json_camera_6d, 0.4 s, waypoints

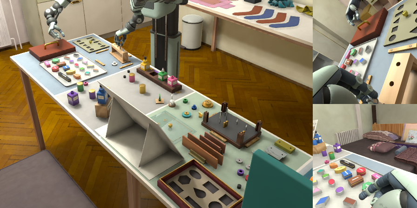R -602 -428 2124, 74 67 5, -42 52 -75, 14, tips 12 21 104, 13 58 106, 5 37 62, -9 34 55. L -222 -371 2070, -10 84 54, 99 3 14, 4, tips 12 -30 105, 21 -45 106, 5 -47 105, -8 -34 51. Base. Camera 942, 0 -83 -56
{"right": {"position": [-0.602, -0.428, 2.124], "rotation": [0.525, -0.532, -0.665, -0.416, 0.521, -0.745], "gripper": 0.014, "thumb": [0.012, 0.021, 0.104], "index": [0.013, 0.058, 0.106], "middle": [0.005, 0.037, 0.062], "ring": [-0.009, 0.034, 0.055]}, "left": {"position": [-0.222, -0.371, 2.070], "rotation": [-0.096, -0.547, 0.831, 0.990, 0.035, 0.137], "gripper": 0.004, "thumb": [0.012, -0.030, 0.105], "index": [0.021, -0.045, 0.106], "middle": [0.005, -0.047, 0.105], "ring": [-0.008, -0.034, 0.051]}, "base": [0.000, 0.000, 0.000]}

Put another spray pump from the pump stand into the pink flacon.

{"right": {"position": [-0.602, -0.428, 2.124], "rotation": [0.525, -0.532, -0.664, -0.416, 0.521, -0.745], "gripper": 0.014, "thumb": [0.012, 0.021, 0.104], "index": [0.012, 0.058, 0.105], "middle": [0.005, 0.037, 0.062], "ring": [-0.009, 0.034, 0.055]}, "left": {"position": [-0.224, -0.413, 2.036], "rotation": [-0.109, -0.546, 0.831, 0.989, 0.027, 0.147], "gripper": 0.000, "thumb": [0.013, -0.036, 0.103], "index": [0.019, -0.041, 0.104], "middle": [0.006, -0.045, 0.105], "ring": [-0.008, -0.035, 0.050]}, "base": [0.000, 0.000, 0.000]}
